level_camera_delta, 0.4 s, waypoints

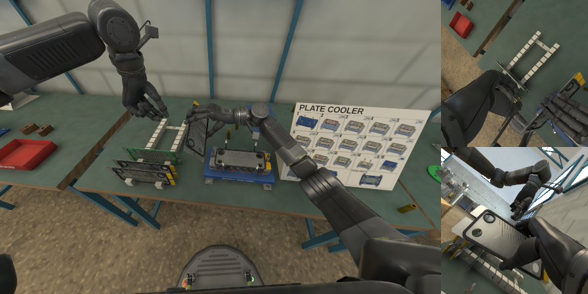R -80 355 408, -80 60 -3, -60 -79 -11, 84, tips 19 -3 126, 23 99 126, 3 92 125, -14 94 122, -28 97 106. L -183 274 379, 49 87 -11, 81 -50 -31, 19, tips 15 -30 124, 24 -64 126, 6 -64 125, -10 -40 66, -21 -39 59. Base. Head -3 46. Camera 538, 0 75 67, 100 0 0

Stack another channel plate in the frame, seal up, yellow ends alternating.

R557519485528445469485t499518502i500494501m500495500r500495500l500501499 L437543474523569518501t500500500m500499500r500500499l500500500 B500500500
